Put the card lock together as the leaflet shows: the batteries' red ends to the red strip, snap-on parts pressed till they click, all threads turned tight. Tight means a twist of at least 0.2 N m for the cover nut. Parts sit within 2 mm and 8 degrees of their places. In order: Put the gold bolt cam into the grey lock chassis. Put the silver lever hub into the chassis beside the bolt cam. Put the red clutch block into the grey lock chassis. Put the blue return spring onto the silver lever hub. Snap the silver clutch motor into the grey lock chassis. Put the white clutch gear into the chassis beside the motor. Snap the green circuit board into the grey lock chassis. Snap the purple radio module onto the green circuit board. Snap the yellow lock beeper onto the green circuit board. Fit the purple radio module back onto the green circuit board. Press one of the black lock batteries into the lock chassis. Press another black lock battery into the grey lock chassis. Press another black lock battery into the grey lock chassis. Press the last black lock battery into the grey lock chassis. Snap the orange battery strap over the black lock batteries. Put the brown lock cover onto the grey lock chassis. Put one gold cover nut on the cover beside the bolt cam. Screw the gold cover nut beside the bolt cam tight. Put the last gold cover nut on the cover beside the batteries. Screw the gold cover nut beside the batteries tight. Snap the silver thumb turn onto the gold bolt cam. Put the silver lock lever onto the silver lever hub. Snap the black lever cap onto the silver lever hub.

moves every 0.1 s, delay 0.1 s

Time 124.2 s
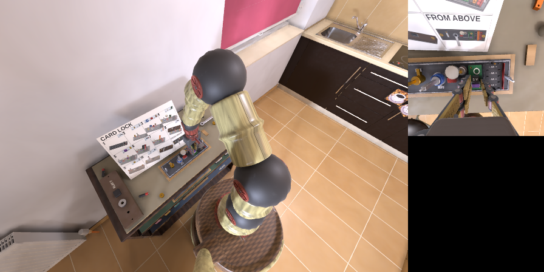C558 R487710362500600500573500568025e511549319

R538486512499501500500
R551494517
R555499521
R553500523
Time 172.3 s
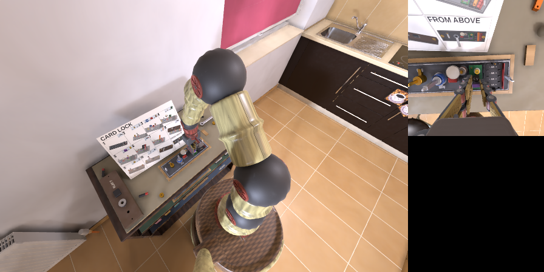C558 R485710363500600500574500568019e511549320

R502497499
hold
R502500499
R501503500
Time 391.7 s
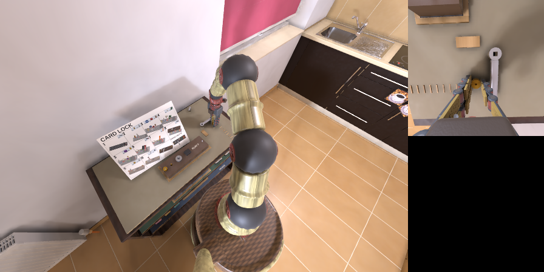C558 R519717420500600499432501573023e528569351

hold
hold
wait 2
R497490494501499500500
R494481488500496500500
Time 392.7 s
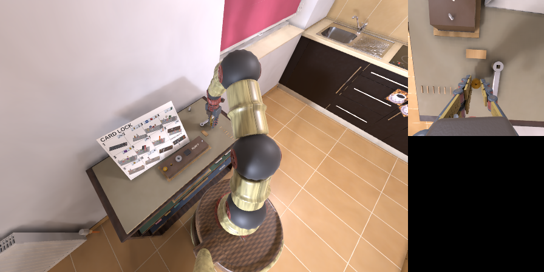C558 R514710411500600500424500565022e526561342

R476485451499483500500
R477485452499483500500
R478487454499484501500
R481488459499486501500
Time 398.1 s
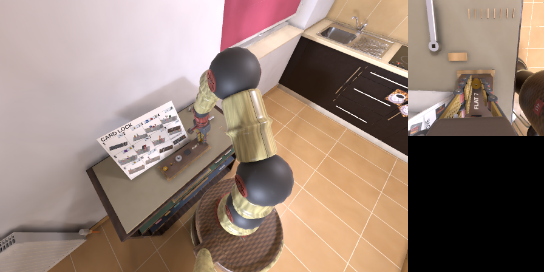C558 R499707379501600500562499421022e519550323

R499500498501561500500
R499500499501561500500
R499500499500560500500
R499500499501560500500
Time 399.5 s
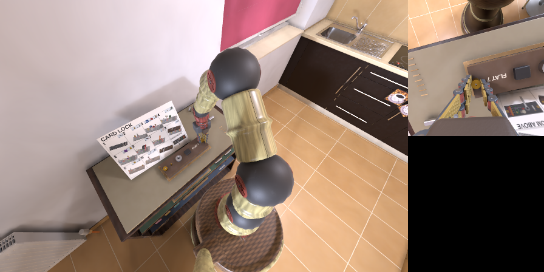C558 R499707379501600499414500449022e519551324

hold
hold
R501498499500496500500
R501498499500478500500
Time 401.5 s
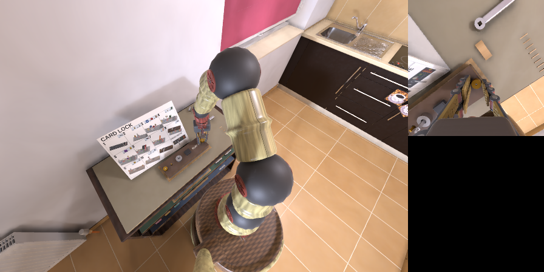C558 R499707378501600500599499514029e519550323

R501499500500444500500
R500499499499444500500
R500499499499444500500
R501499499500444500500
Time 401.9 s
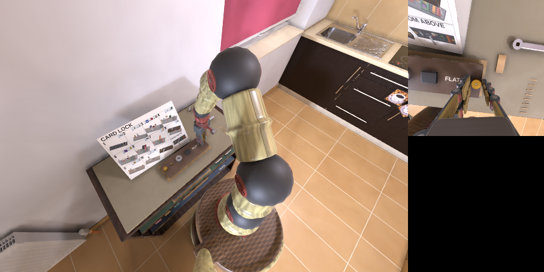C558 R499707378500600500553500585029e519550324

R501499499500444500500
R501498499500444500500
R500498500500444500500
R501499499499444500500
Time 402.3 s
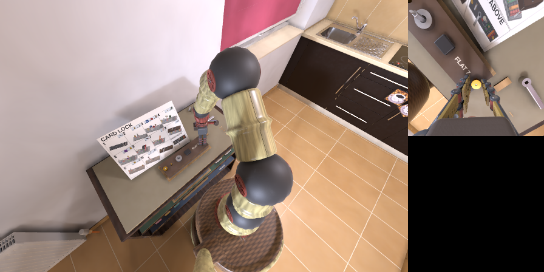C558 R499707378500600500477500597029e519550324

R501499499499444500500
R501499499500444501500
R501498499500445501500
R501498499500445500500
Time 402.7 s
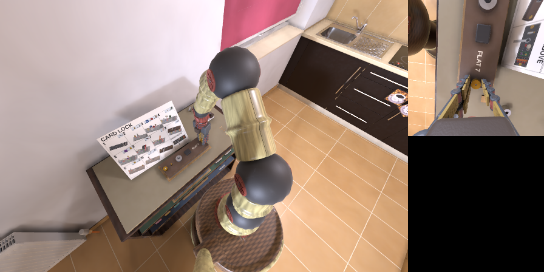C558 R499707378500600499415501553029e519550324

R500498500500448500500
R500499500500465500500
hold
hold
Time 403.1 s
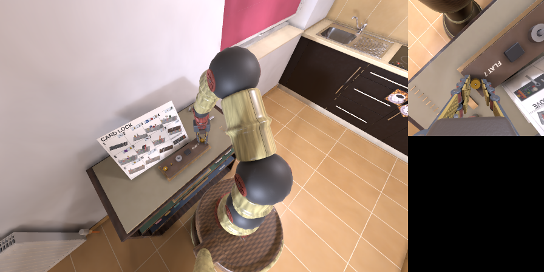C558 R499707379501600500401501489029e519550324

hold
R501498499500500500486
hold
hold
hold
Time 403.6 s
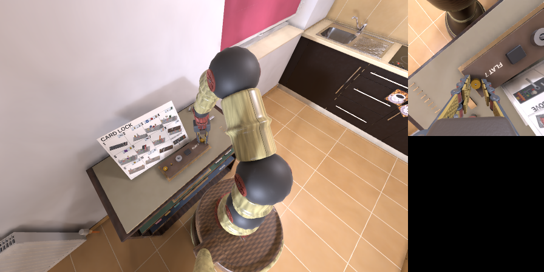C558 R499707378501600500401501486028e519550324

hold
hold
hold
hold
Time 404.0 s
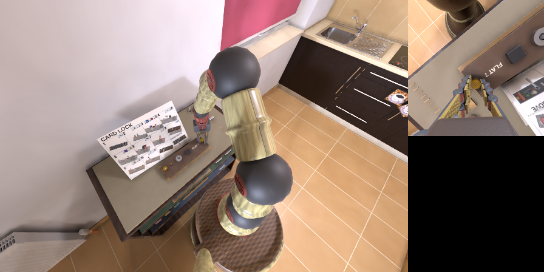C558 R499707378501600500401501486023e519550324

R501499499500512500500
R501499499500533500500
R501499499500549500500
R501499499500555500500
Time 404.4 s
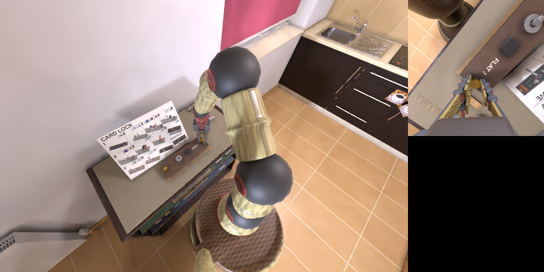C558 R499707379501600499401501515022e519550324

R501499499500556500500
R501499499501556500500
R501499498501556500500
R501499498500556500500
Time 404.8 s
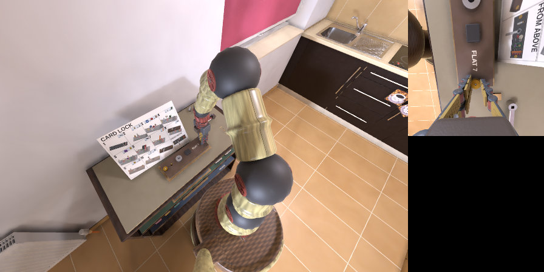C558 R499707379500600500440500580022e519550324

R501499498500556500500
R500499498500556500500
R500498498500556500500
R500498498500556500500
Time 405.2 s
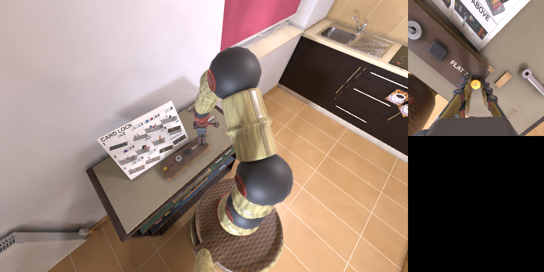C558 R499707378500600500515500599022e519550324

R500498498500556500500
R500498498501556500500
R500498498501556500500
R500498498500556500500
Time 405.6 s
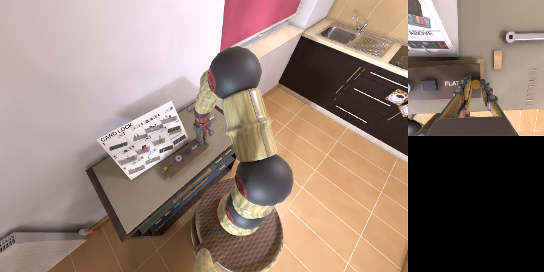C558 R499707378500600500580500560022e519550323

R500498498500556500500
R499498498500555500500
R499498499500555500500
R499498499501556500500
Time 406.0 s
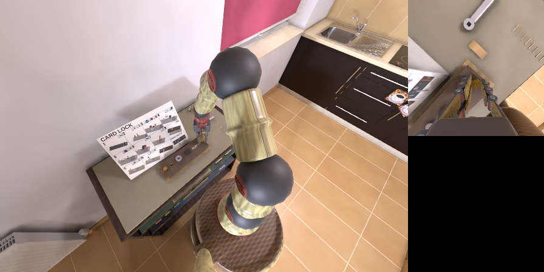C558 R499707378500600500600500496022e519550323

R499498499501556500500
R499498499501556500500
R499498499500556500500
R499498499500556500500
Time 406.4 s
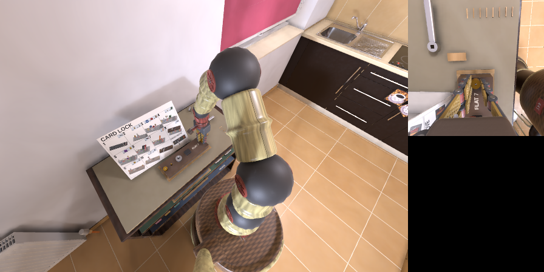C558 R499707378501600500560500420022e519550323

R500498499501556500500
R500498499501556500500
R500498500501556500500
R500498500501556500500
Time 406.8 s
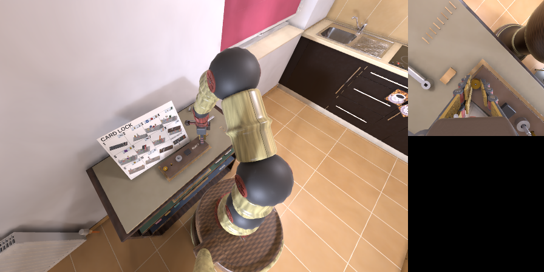C558 R499707378501600500487500401022e519550323

R500498500501556500500
R500498499501556500500
R500498499501544500500
R501498499501523500500
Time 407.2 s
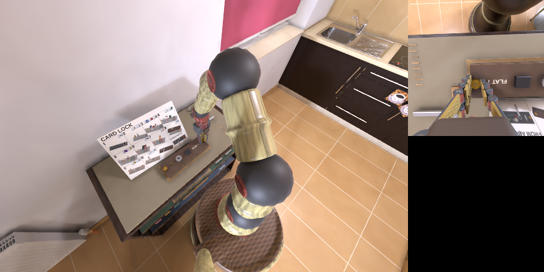C558 R499707378501600499421500439022e519551324

hold
hold
R501498499500500500510
R501498499500500500506
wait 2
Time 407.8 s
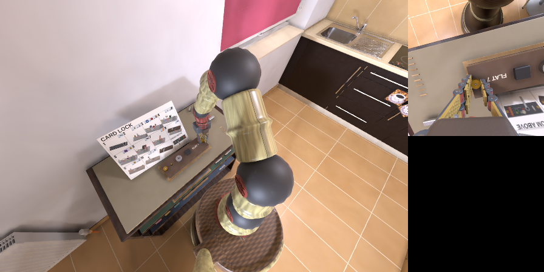C558 R499707378500600499414500448022e519551323

hold
hold
R500499500500496500500
R500499500500478500500
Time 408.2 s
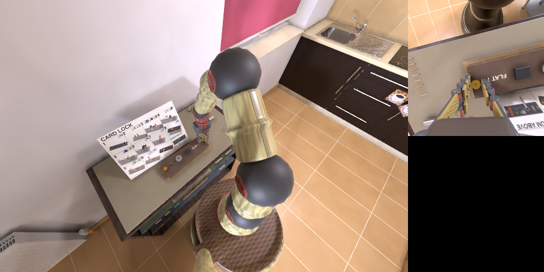C558 R499707378500600499414500448028e519551324

R500498500500459500500
R501498499500447500500
R501498499500444500500
R501499499500444500500
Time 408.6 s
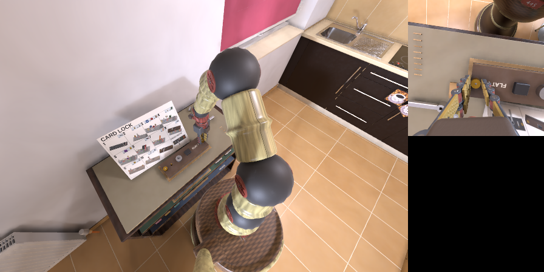C558 R499707379501600500440500420028e519551323

R501499499500444500500
R501499499499444500500
R501498500499445500500
R500498500500445500500
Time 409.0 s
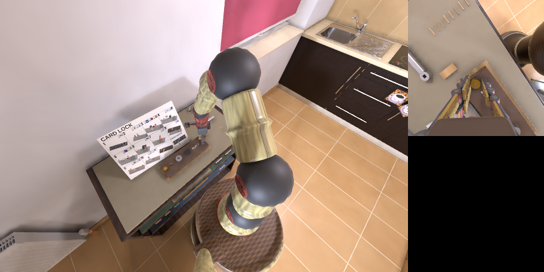C558 R499707378501600500524500403028e519550324

R501499499500444501500
R501499499500444500500
R501498500500444500500
R500498500499444500500
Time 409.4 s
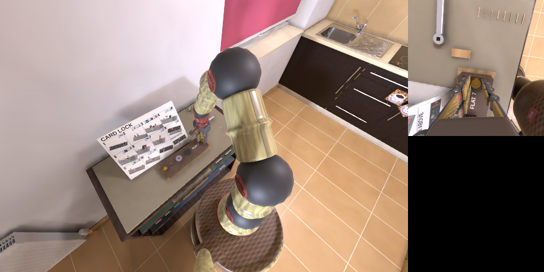C558 R499707378501600500585500447028e519550323

R501498499499444500500
R501499499500445500500
R501499499500445500500
R501499499500444500500
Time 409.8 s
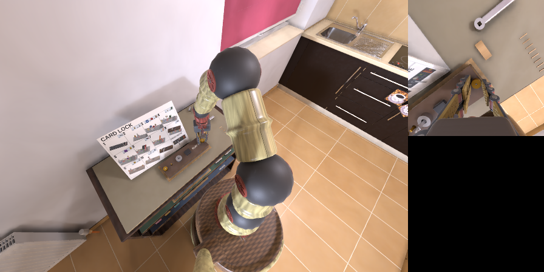C558 R499707378500600500597500522028e519550323

R500498499499444500500
R501499499499444500500
R500499500500444500500
R501499499500444500500
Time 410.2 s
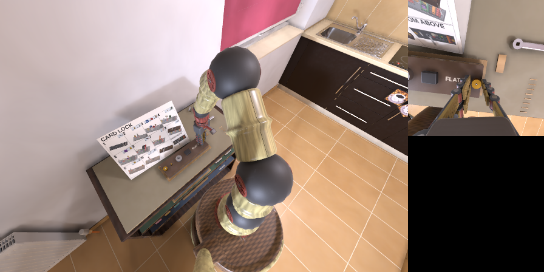C558 R499707378500600500561500579028e519550324

R501498499500445500500
R501498499499445500500
R501499499499444500500
R500499499500444501500
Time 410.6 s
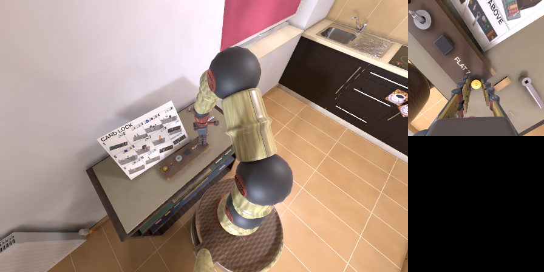C558 R499707378500600500488500599028e519550324

R500499499500444501500
R501498499500444500500
R501498500500444500500
R501498500500445500500
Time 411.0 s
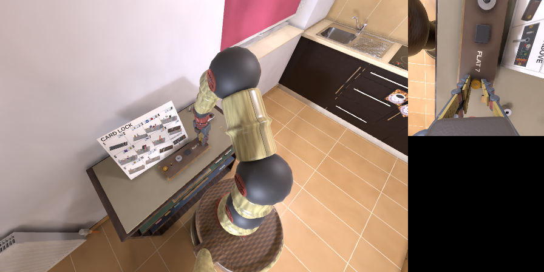C558 R499707378500600499416501554028e519550324

R501499499500448500500
R501499499500466500500
R501499499500486500500
hold
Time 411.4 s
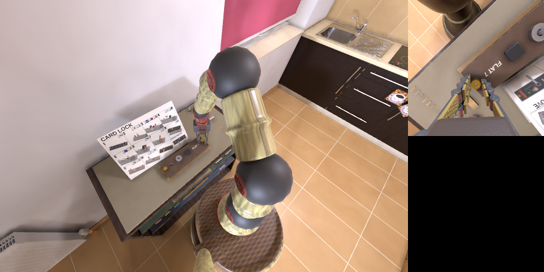C558 R499707378501600500401501490028e519550324

hold
R500498499500500500487
hold
hold
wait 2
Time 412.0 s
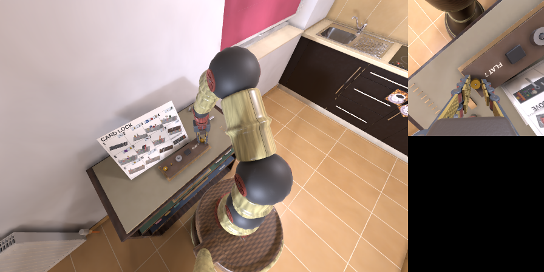C558 R499707378501600500401501487028e519550324

hold
hold
hold
R500499499500504500492
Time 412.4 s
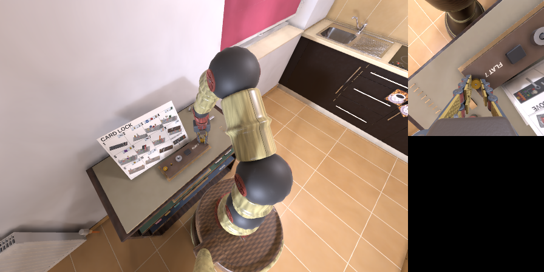C558 R499707378501600500401501488022e519550324

R500499499500523500500
R500499499500545500500
R500499499500557500500
R501498499501560500500
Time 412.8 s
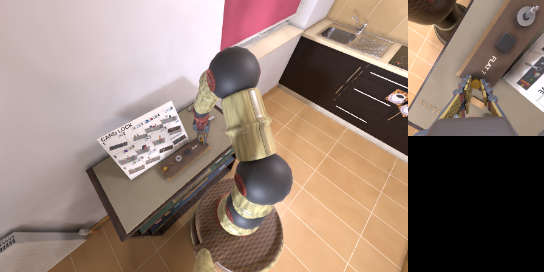C558 R499707378501600499404501528022e519550324

R501498499501560500500
R501498499501560500500
R501498499500560500500
R501498499500560500500
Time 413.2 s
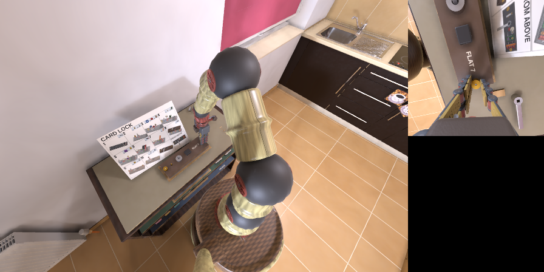C558 R499707378501600500457501590022e519550324

R501498499501560500500
R501498499501559500500
R501498498501559500500
R501498498500560500500
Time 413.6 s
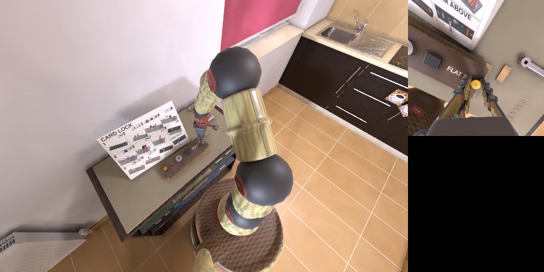C558 R499707378500600500537500593022e519550324

R500498498500560500500
R500498498500560500500
R500498498501560500500
R500498498501560500500
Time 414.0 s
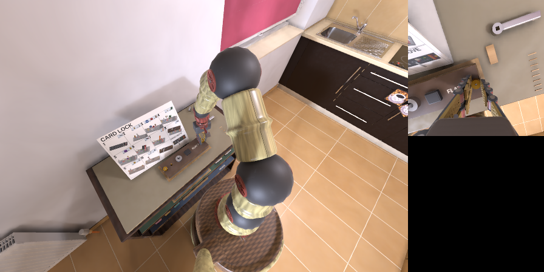C558 R499707378500600500594500534022e519550323

R500498498500560500500
R500498498500560500500
R500498498500560500500
R500498498500559500500
